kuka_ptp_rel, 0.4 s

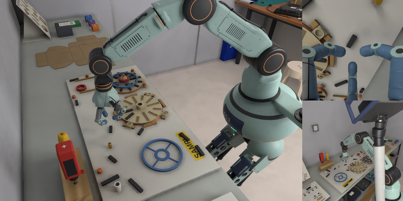R joints 5 40 74 1 56 7, 582 -56 69, 0 0 -100, 97 -23 0, 29, tips 0 -23 132, 20 11 132, -20 11 132. Torso joints 224. Base. Camera 644 650 678, -25 -76 -60, -95 32 0

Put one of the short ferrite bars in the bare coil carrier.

PTP_REL {A1 -0.05, A2 0.64, A3 -0.54, A4 -0.07, A5 0.09, A6 -0.11}
GRIP(28.9)
